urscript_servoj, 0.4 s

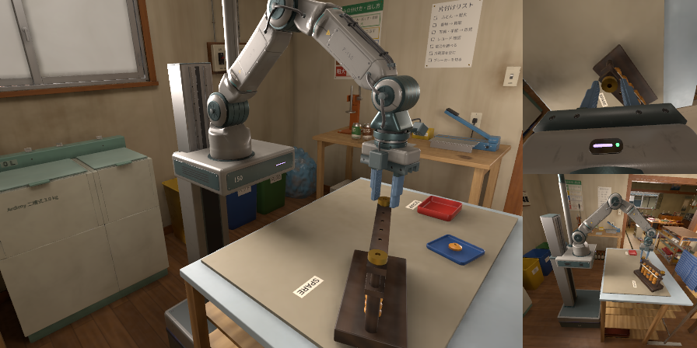R joints -1 41 -6 88 5 51 96, 631 -33 197, 0 0 -100, 98 -22 0, 39. Torso joints 599. Base. Camera 901 -669 489, -68 66 -33, 70 71 -4
servoj([-0.0129, 0.7149, -0.1020, 1.5427, 0.0826, 0.8883, 1.6724])
rq_move(165)
set_torso([0.599])
set_base([0.000, 0.000, 0.0000])

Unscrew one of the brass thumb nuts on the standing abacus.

servoj([-0.1756, 0.7393, -0.3401, 1.5426, 0.2778, 0.9097, 2.4522])
rq_move(230)
set_base([0.000, 0.000, -0.0003])
